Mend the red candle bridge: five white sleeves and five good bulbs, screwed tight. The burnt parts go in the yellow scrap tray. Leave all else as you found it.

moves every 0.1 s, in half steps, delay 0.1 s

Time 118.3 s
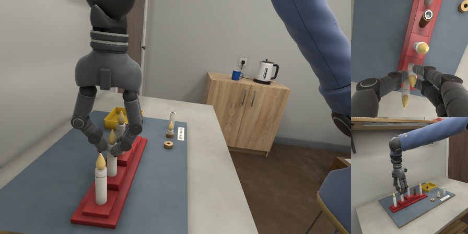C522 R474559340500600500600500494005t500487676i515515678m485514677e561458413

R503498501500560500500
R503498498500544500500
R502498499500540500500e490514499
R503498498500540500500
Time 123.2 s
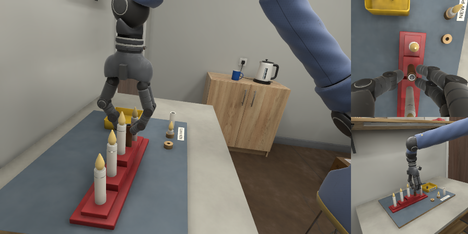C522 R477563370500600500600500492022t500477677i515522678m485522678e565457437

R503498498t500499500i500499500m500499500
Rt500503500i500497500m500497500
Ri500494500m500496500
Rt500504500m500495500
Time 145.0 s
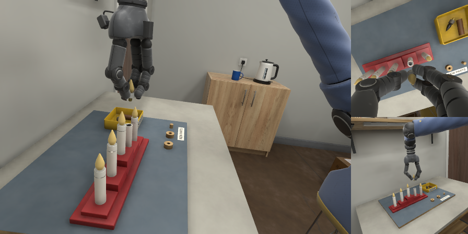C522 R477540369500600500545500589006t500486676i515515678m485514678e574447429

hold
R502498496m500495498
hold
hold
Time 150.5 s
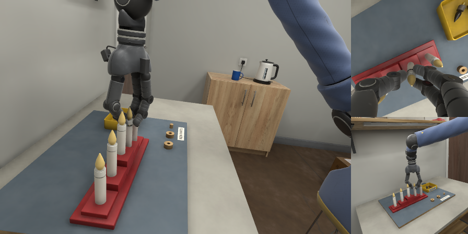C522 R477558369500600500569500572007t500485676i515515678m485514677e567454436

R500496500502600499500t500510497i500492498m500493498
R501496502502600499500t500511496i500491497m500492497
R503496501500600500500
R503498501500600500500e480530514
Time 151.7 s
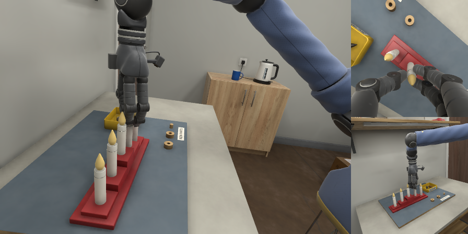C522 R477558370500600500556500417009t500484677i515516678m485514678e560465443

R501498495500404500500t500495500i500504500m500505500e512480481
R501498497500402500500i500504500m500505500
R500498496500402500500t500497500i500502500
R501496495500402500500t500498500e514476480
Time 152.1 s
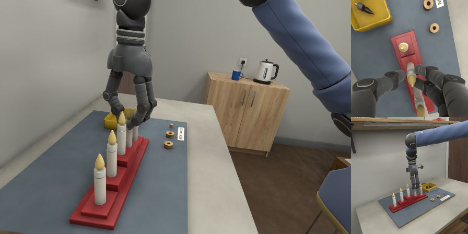C522 R477558370500600500594500467017t500479677i515520678m485519678e562461441

R504496495500400500500
R504496495498400501500
R504498495498398501500t500505500i500494500m500496501e519476480
R502500496501396502500
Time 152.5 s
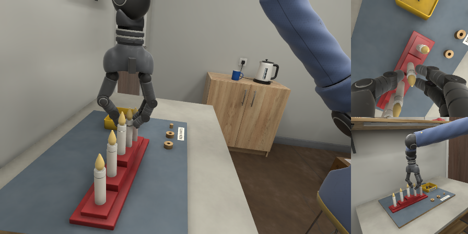C522 R477558369501600500591499541021t500478677i515521678m485521678e566455436

R504496495501402502500t500505500i500494500m500495500
R505496497498438501500t500505500i500494500m500494500
R502498499498478501500t500505500i500499500m500499500
Rt500502499i500497499m500498499
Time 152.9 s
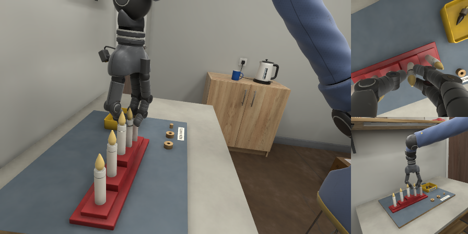C522 R478558369500600500545500589009t500483677i515515679m485516679e571450432

Rt500505497i500495498m500496498
R502498499500506500500t500509496i500491497m500492497
R502498499500542500500t500511495i500490496m500490496e480524514
R500496500500582500500t500507497i500494497m500493497
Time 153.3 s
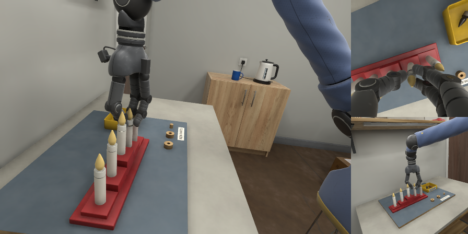C522 R477558369500600500550500587007t500485676i515514678m485515678e570452434

R501496502500600500500t500508496i500494497m500493497
R501496502502600499500t500510496i500493497m500492497
R503496501502600499500t500511495
R503496501500602500500e477530516
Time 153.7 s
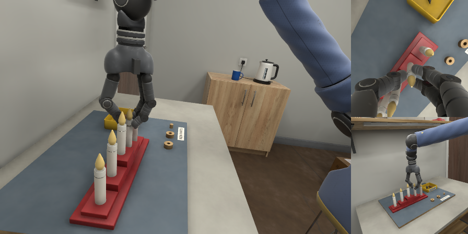C522 R477558370500600500595500530007t500485676i515513678m485515678e564459439

R503496501500600500500t500511496m500492497
R504496500502598499500
R504494500502596499500
R504496500500594500500e484524512
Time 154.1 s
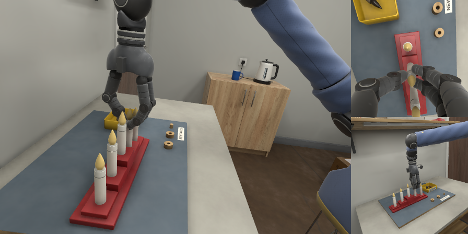C522 R477558370500600500590500456006t500485676i515513678m485515678e560465443

R503496501500592500500t500509496m500493497
R504494500500568500500t500503499i500497499m500497499e489512502
R502496499500532500500t500499500i500501500m500501500e499498494
R502496496500478500500t500498500i500502500m500501500
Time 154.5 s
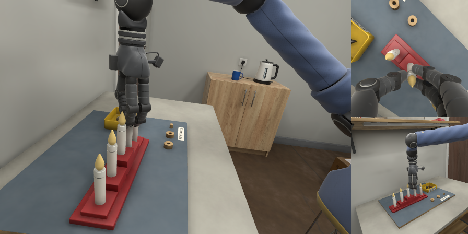C522 R478558371500600500551500414007t500485676i515514678m485516678e560466445

R500496496500430500500t500497500i500503500m500503500e508484482
R500496496500406500500t500496500i500504500m500504500
R500496496501400502500t500495500i500506500m500505500
R501498495500402500500m500503500e511478480
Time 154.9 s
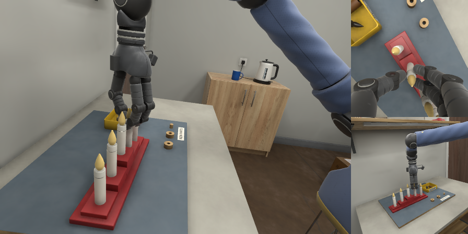C522 R477558370500600500587500451015t500481677i515518678m485519678e562462441

R500498493500402500500
R503498494500400500500i500501500
R502498496498400501500e518476478
R504496495498400501500t500502500i500498500m500498500
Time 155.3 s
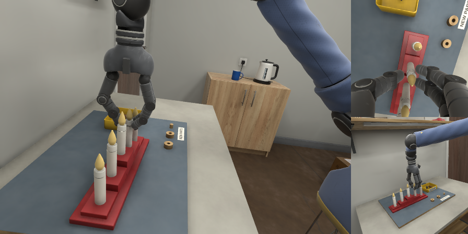C522 R477558369501600501599499516021t500478677i515521678m485521678e565457437

R506498494499398503500t500505500i500495500m500495500
R504498495501396502500i500495500
R503498498500420500500t500505500i500495500m500495500
R502496496500462500500t500505500i500495500m500495500
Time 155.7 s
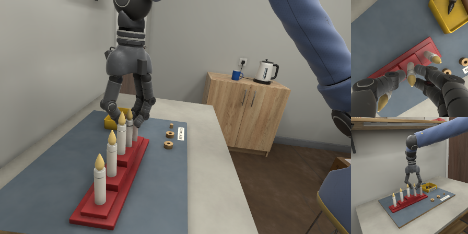C522 R478558369500600501559499581014t500481677i515518678m485518678e570450432

Rt500505500i500499500m500495500
R502498499t500502499i500497499m500498499
Rt500506497i500494497m500495497
R502498499500526500500t500507496i500492497m500494497
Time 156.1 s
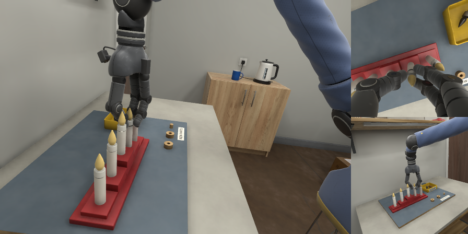C522 R478558369500600501545499590009t500484677i515516679m485515678e571449431

R500496500500568500500t500508496m500493497
R498496501500594500500t500509497i500492498
R499496503500602500500t500510496i500492497m500493497
R500496500501602502500t500511495i500491496m500492497
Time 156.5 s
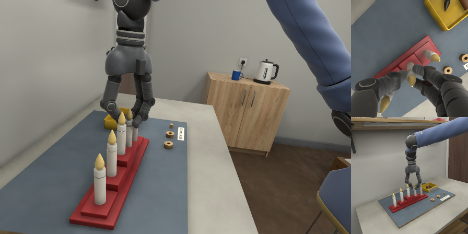C522 R477558369500600500584500555007t500485676i515515678m485514677e567455436

R501496502500602500500
R503496501500600500500
R501496502502598499500t500511496i500491497
R503494501502598499500e481526507
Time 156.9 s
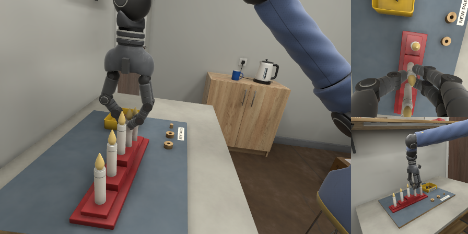C522 R477558370500600500598500481006t500485676i515515678m485513677e562462442

R504494500500596500500
R505496501500594500500
R504496502500580500500t500506497i500495498m500496498e489516504
R502496499500546500500t500501500i500499500m500499500
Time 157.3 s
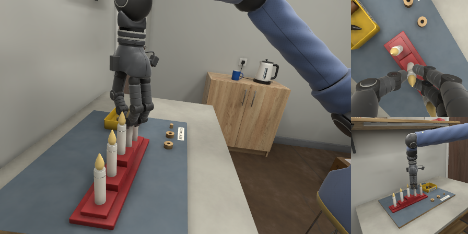C522 R477558371500600500560500420006t500485676i515515678m485514677e559467445

R502496496500500500500t500498500i500501500m500501500e502492487
R502496496500448500500t500498500i500503500m500503500e508480482
R501496495500414500500t500496500i500504500m500504500
R500498496500402500500t500495500i500505500m500506500
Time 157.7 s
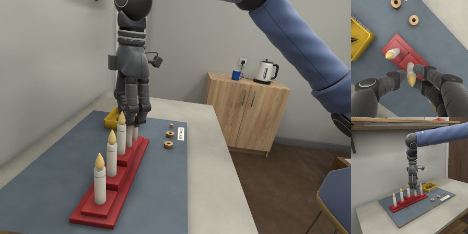C522 R477558370500600500571500430012t500482677i515517678m485516678e562463442

R501498495500400500500i500503500e513480479
R502496492500402500500
R503496494501402502500
R502498496499402503500e515476482
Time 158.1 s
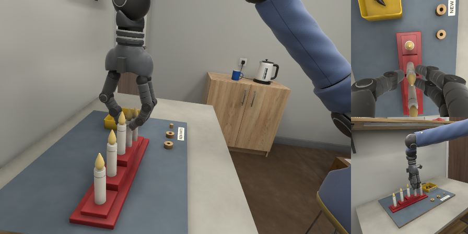C522 R477558369501600501600499498020t500478677i515521678m485521678e565457437

R504498495498400501500
R504498495500398500500t500506500i500494500m500496501
R504498495500396500500
R504498495500406500500t500506500i500494500m500495500e520474475
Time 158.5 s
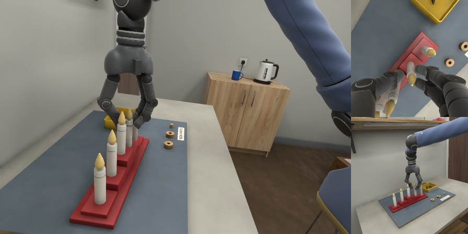C522 R477558369500600500579500561019t500479677i515520678m485520678e569453434

R505496497498446501500t500506500i500499500m500494500
R503496498498482501500t500506500i500499499m500494500
Rt500500499m500494500
Rt500504498i500494498m500498499
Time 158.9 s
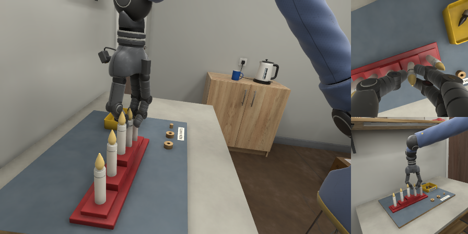C522 R478558369500600500545500589009t500485678i515518679m485514679e572448431

R502498499500510500500t500508496i500491497m500495497
R499496498500550500500t500511496i500491497m500494497e476528514
R497496499501588502500
R498496501502602499500i500491497
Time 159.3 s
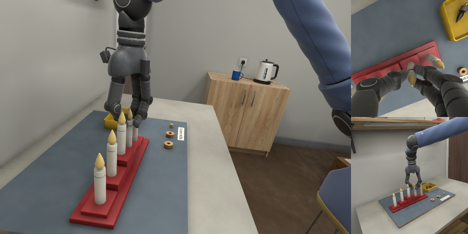C522 R477558369500600500566500575007t500486677i515517679m485513678e569453435

R500496500502600499500t500512496i500490497m500493497
R500496500500600500500t500513494i500489496m500492496
R501496502500600500500t500512495
R501496502502600499500e479528512
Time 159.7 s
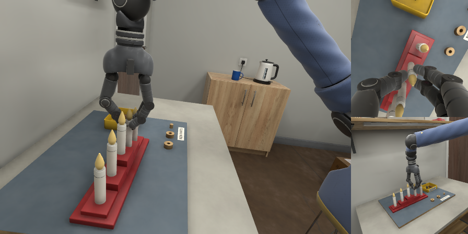C522 R477558370500600500600500507006t500486677i515517679m485513678e563460440

R503496501502600499500m500492497
R503496501500598500500
R503496501500596500500e482526513
R504494502500588500500t500508496i500492497m500494498
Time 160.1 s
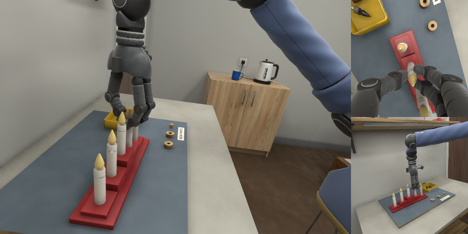C522 R477558370500600500577500436006t500487677i515517679m485513678e560465443

R504494500502558499500t500502499i500498499m500498499e495508499
R503496498500516500500t500499500i500501500m500501500
R502496496500464500500t500498500i500502500m500502500e508486486
R501496497500420500500t500497500i500504500m500504500
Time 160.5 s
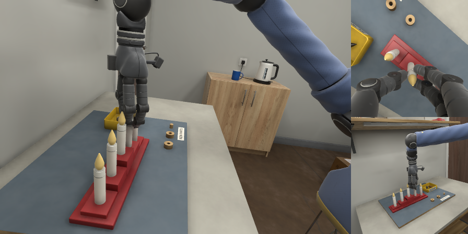C522 R477558371500600500552500414008t500485677i515518679m485513678e560466444

R501496495500404500500t500495500i500504500m500505500
R502498496500402500500t500494500i500505499m500508500e511478480
R501498495501400502500i500501499
R503496494501398502500m500503500
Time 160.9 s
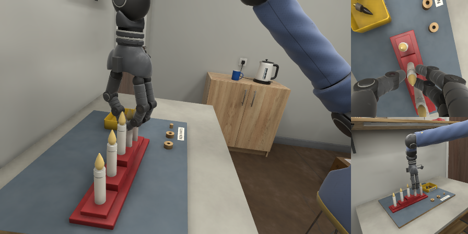C522 R477558370500600500597500474020t500479677i515523678m485520678e564458439

R504498495500398500500i500498500e518476478
R504498495498398501500m500499500
R504498495498396501500t500506499i500495500m500496500
R503496498500396500500t500506500i500495500m500496500
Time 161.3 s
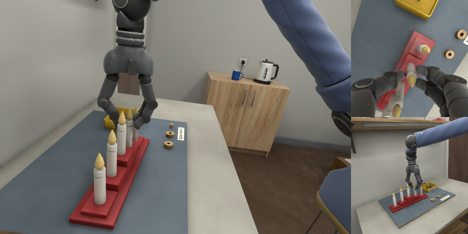C522 R477558369500600500591500541021t500478677i515522678m485522678e568454435

R504498495500404500500t500506500i500495500m500496500e520474470
R504498495500438500500t500505500i500495500m500496500
R503496498500478500500t500506500i500495500m500496500
Rt500501499i500500499m500495500
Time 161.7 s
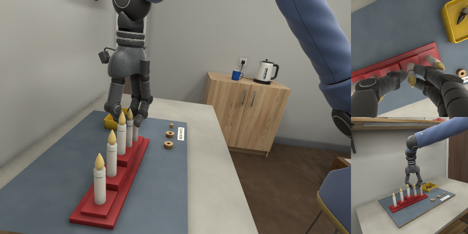C522 R478558369501600501545499589010t500484677i515516679m485517678e572448430

Rt500503499i500497499m500499500
R502498499501506502500t500507496i500494497m500496498
R500498500501540502500t500510496i500492498m500495498
R500496500500582500500t500510496i500493498m500495498e468540532
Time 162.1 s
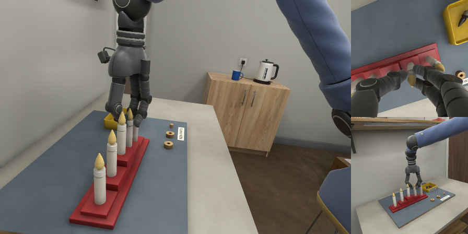C522 R478558369500600501550499587008t500485677i515515678m485516678e571449431

R499496503500600500500t500510496i500493498m500494498
R499496503500602500500t500511495i500492497m500493497
R500496500500602500500t500512495i500491497m500492497
R503496501500600500500e477530516
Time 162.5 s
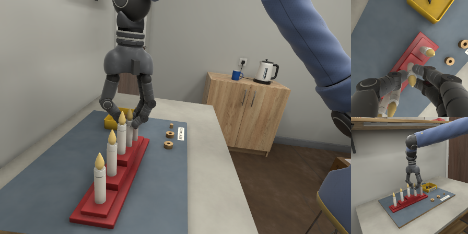C522 R477558370500600500595500530007t500486676i515515678m485515678e565458439

R503496501502600499500
R503496501502600499500
R503496501500598500500
R504496500500596500500e483524514
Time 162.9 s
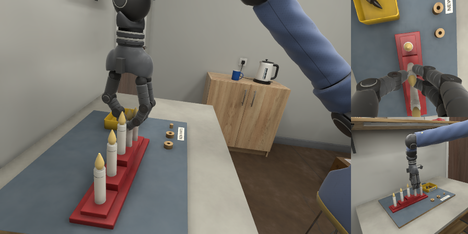C522 R477558370500600500593500464006t500486676i515515678m485515678e562462441

R505496501500592500500t500510496i500493497m500494498
R504494500500568500500t500504498i500497499m500497499e490512503
R503496498500532500500t500499500i500501500m500501500
R502496496500478500500t500498500i500502500m500502500e505488485
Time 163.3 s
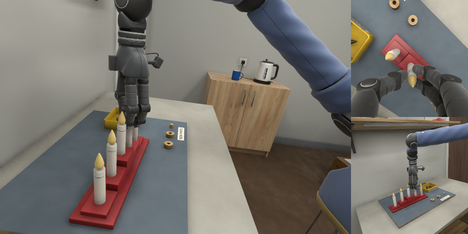C522 R477558371500600500550500414007t500485677i515515678m485516678e560466445

R501496495500428500500t500497500i500503500m500503500
R501496495501406502500t500496500i500504500m500504500
R501498497500402500500t500494500i500505500m500505500
R502498496500400500500i500503500m500502500e514476476
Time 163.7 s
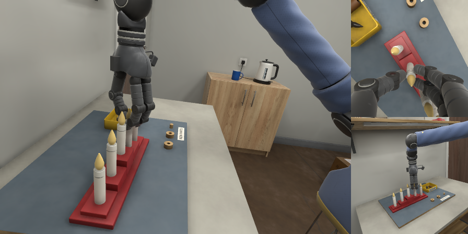C522 R477558370500600500587500451015t500481677i515519678m485519678e563461441

R501498495501400502500t500497500m500501500
R503496494501398502500
R504498495500398500500e517474477
R502498496500398500500t500503500i500497500m500498500
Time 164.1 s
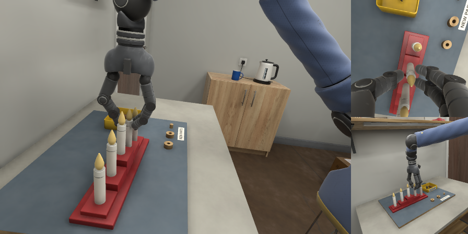C522 R477558370500600501596500526021t500477677i515521678m485521678e568454435

R504496495498398501500t500506500i500494500m500495500
R504498495498398501500
R505498497500424500500t500506500i500494500m500495500e517482477
R503498498500468500500t500503499i500494499m500495500
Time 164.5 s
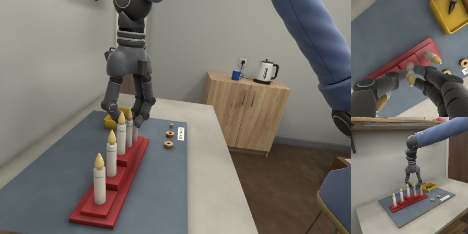C522 R478558369500600500552500585012t500482677i515516679m485517678e572448430

Rt500500499i500499499m500495500
R502498499500500500500m500495500
Rt500505498i500496498m500499499
Rt500510497i500492498m500497498
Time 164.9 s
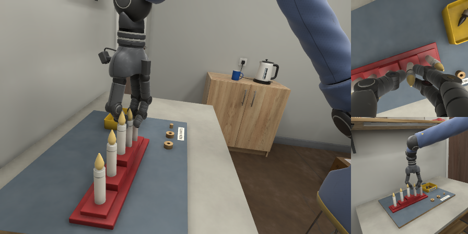C522 R478558369501600500545499589010t500482677i515515678m485513678e573448430

R501496497501528502500t500511497i500491498m500496498
R500496500501572502500m500495498e470532529
R500496500500598500500i500491497
R499496503500602500500t500510496i500490496m500494498
